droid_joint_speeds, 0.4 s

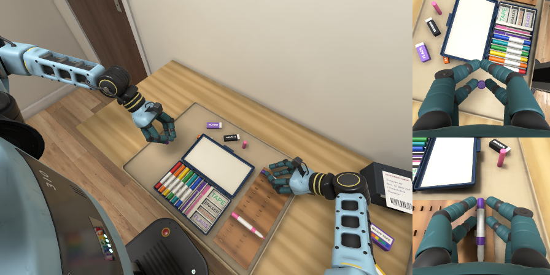R joints 60 30 -74 49 122 -72 -7, 548 -118 819, -12 75 -65, 99 17 0, 13, tips 19 -14 131, 19 15 131, -19 15 131, -19 -15 131. L joints 68 90 -87 139 -92 45 -114, 354 181 914, 21 -53 -82, -93 -37 0, 0, tips 19 5 131, 19 -8 131, -19 -12 131, -19 14 131. Torso joints 692. Base. Camera 225 -176 1431, 35 43 -83, 75 -67 -3

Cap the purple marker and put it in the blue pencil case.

[0.00, -0.01, 0.00, -0.01, 0.00, 0.00, -0.01, 1.00, 0.000, 0.018, 0.000, 0.000, -0.014, 0.000, 0.000, -0.001, 0.001, 0.000, -0.006, 0.000, 0.07, -0.08, 0.09, 0.01, 0.10, 0.12, 0.06, 1.00, 0.000, 0.000, 0.000, 0.000, 0.000, 0.000, 0.000, 0.000, 0.000, 0.000, 0.000, 0.000, 0.000, 0.000, 0.000, 0.000]
